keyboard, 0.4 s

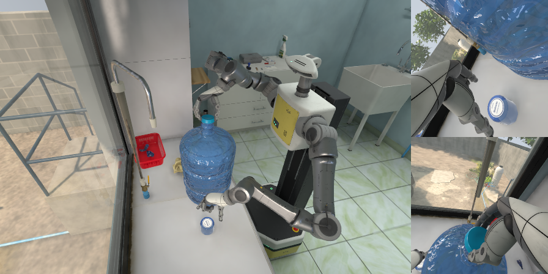R 3 535 829, -5 94 -34, -99 0 15, 52, tips 12 9 134, 25 75 135, 6 79 135, -12 74 131. L 19 919 602, -21 97 -15, 91 14 -39, 71, tips 9 8 134, 16 -110 135, 7 -47 80, -11 -43 71. Camera 1044, 0 61 79, 100 0 0

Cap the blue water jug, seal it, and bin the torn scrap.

R> f3 w3 x15 ring 0 -1 0 L> d1
